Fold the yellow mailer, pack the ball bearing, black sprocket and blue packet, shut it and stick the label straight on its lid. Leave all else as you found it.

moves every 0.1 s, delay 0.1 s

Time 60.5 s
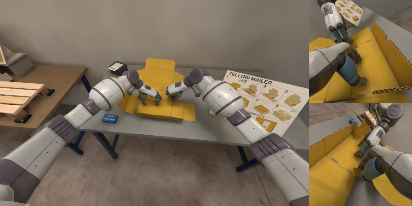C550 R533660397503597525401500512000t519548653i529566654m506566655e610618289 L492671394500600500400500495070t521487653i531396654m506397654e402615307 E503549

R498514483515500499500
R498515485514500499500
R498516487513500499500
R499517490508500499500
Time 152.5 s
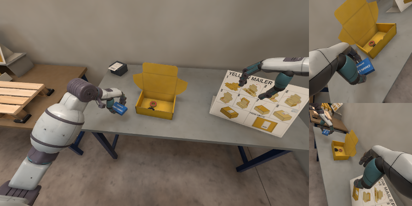C550 R602587343492599511441486579064t521516653i530600655m506600654e672538216 L447643363499600502444501417049t521477653i529408654m505407654e380636254 E503549

L542487504501520500500e514496534
L542487505500520500500e517495534
L542489505500521499500e519494534
L541489507501521500500e520494535
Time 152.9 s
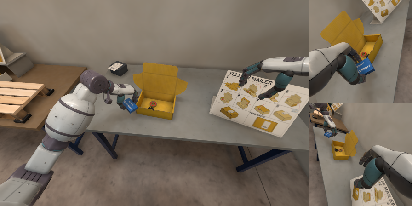C550 R602587343492599511441486579064t521516653i530600655m506600654e672538216 L464638364499600503423501437049t521477653i529408654m505407654e385635267 E503549

L541491507501520500500
L541492507500520500500
L541493508500520499500
L539496508500520500500
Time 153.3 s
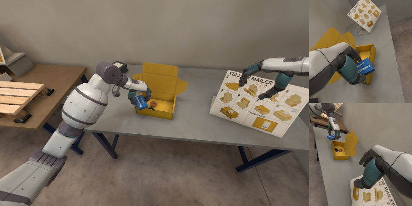C550 R602587343492599511441486579064t521516653i530600655m506600654e672538215 L480634367500600504408501462049t521477653i529408654m505407654e394632282 E503549

L538497509501520500500
L537499510501520500500
L536502511501520500500
L535505511500520500500
